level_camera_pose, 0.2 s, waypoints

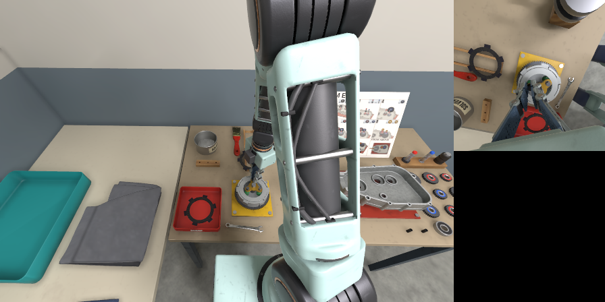R 106 634 396, 0 100 0, 48 0 -88, 9. Base. Camera 753, 0 77 63, 100 0 0
R527658349500600500548500412009 B500500500

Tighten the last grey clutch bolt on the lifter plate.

R527658349500600500548500413007
